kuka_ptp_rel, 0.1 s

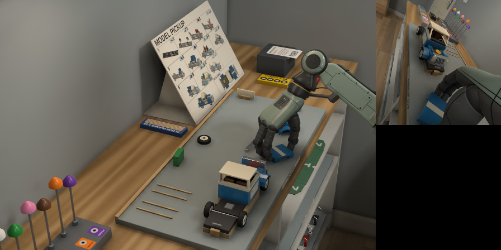R joints 7 -5 118 35 -98 -62, 446 78 38, 0 -1 -100, 43 90 0, 60, tips 20 15 148, 31 94 150, 8 94 150, -13 48 73. Torso joints 683. Camera -189 1365 937, 51 -70 -50, -81 -59 -2

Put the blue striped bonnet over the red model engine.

PTP_REL {A1 0.00, A2 0.16, A3 0.52, A4 0.06, A5 -0.56, A6 0.39}
GRIP(45.2)
SET_thumb({thumb_x -0.7, thumb_y 1.1, thumb_z 0.4})
